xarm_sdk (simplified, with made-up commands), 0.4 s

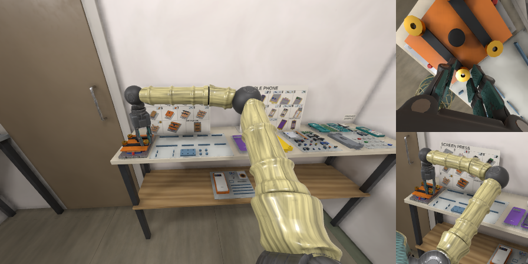R 772 -159 64, -1 0 -100, -1 -100 0, 32. Base. Head -35 28. Camera 125 -52 434, 72 -50 -48, -57 -82 0
arm.set_servo_cartesian([771.8, -159.4, 64.5, 180.0, 0.3, -0.4])
arm.set_gripper_position(243)
base.move(0.0, 0.0, 0.0)
head.move(-34.6, 28.5)

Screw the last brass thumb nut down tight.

arm.set_servo_cartesian([772.0, -159.2, 64.2, 179.9, 0.3, 2.1])
arm.set_gripper_position(129)
base.move(0.0, 0.1, 0.0)
